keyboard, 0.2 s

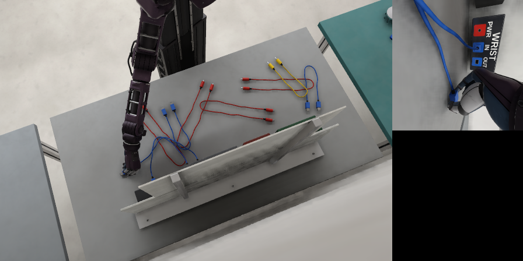R -303 1197 207, -60 71 -37, 53 1 -85, 12, tips 13 21 104, 13 55 106, 6 36 62, -9 33 56, -18 33 50. Base. Camera 2058, -2 95 30, 100 2 0

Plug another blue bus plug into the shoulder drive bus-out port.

> x6 thumb 0 3 0 index 1 -5 0
